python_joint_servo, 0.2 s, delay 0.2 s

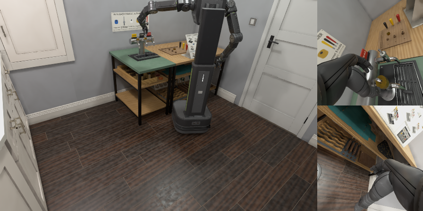R joints -40 13 0 83 1 -11 -2, 163 -298 723, -7 -19 -98, 99 13 -10, 81, tips 13 -10 103, 18 89 104, 3 90 105, -11 90 102, -24 88 86. L joints 37 84 -65 68 135 -41 -69, 437 569 1037, 0 -1 -100, -90 43 0, 46, tips 13 -10 104, 20 -69 105, 5 -69 105, -9 -33 55, -18 -33 51. Torso joints 926. Base. Camera -1842 671 1515, 83 -11 -55, -10 -99 5
right.servo_j([-0.694, 0.220, 0.004, 1.454, 0.024, -0.199, -0.035])
right.gripper.move(0.081)
right.move_thumb(0.013, -0.010, 0.103)
right.move_index(0.018, 0.089, 0.104)
right.move_middle(0.003, 0.090, 0.105)
right.move_ring(-0.011, 0.090, 0.102)
right.move_little(-0.024, 0.088, 0.086)
left.servo_j([0.651, 1.459, -1.134, 1.187, 2.364, -0.717, -1.207])
left.gripper.move(0.046)
left.move_thumb(0.013, -0.010, 0.104)
left.move_index(0.020, -0.069, 0.105)
left.move_middle(0.005, -0.069, 0.105)
left.move_ring(-0.009, -0.033, 0.055)
left.move_little(-0.018, -0.033, 0.051)
torso.move(0.926)
base.move(0.000, 0.000, 0.000)

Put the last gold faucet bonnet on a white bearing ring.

left.servo_j([0.652, 1.505, -1.153, 1.274, 2.294, -0.609, -1.012])
left.move_thumb(0.012, -0.010, 0.104)
left.move_middle(0.005, -0.069, 0.106)
left.move_little(-0.018, -0.032, 0.051)
